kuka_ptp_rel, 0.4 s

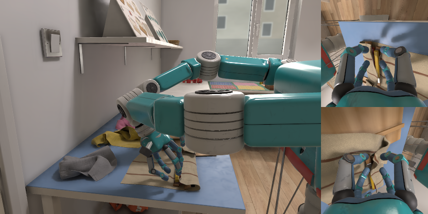R joints 102 24 -100 58 135 -93 -88, 468 -70 54, -51 0 -86, -61 71 36, 40, tips 0 -27 123, 26 0 123, 0 26 123, -26 0 123. L joints 90 30 -78 64 -65 103 99, 464 106 49, -51 0 -86, 61 71 -36, 39, tips 0 27 123, 26 0 123, 0 -26 123, -26 0 123. Torso joints 297. Base. Camera 398 663 371, 17 -95 -24, -98 -18 0

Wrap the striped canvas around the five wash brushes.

R: PTP_REL {A1 2.82, A2 3.53, A3 0.30, A4 7.96, A5 -2.53, A6 5.09, A7 3.95}
R: GRIP(52.8)
R: SET_thumb({thumb_x 0.0, thumb_y -5.3, thumb_z 0.0})
R: SET_index({index_x 5.7, index_y 0.0, index_z 0.0})
R: SET_middle({middle_x 0.0, middle_y 4.9, middle_z 0.0})
R: SET_ring({ring_x -4.8, ring_y 0.0, ring_z 0.0})
L: PTP_REL {A1 1.86, A2 2.37, A3 0.42, A4 6.87, A5 -2.01, A6 -3.31, A7 4.53}
L: GRIP(53.0)
L: SET_thumb({thumb_x 0.0, thumb_y 5.0, thumb_z 0.0})
L: SET_index({index_x 5.7, index_y 0.0, index_z 0.0})
L: SET_middle({middle_x 0.0, middle_y -5.4, middle_z 0.0})
L: SET_ring({ring_x -6.7, ring_y 0.0, ring_z 0.0})
